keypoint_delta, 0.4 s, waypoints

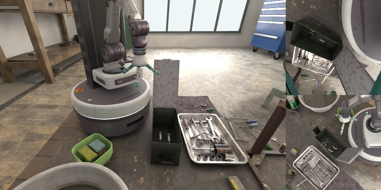R -16 275 649, 0 100 0, 10 0 99, 119, tips 0 -99 102, 87 50 100, -86 50 101. Camera 656, 0 48 88, 100 1 0

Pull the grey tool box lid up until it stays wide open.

done
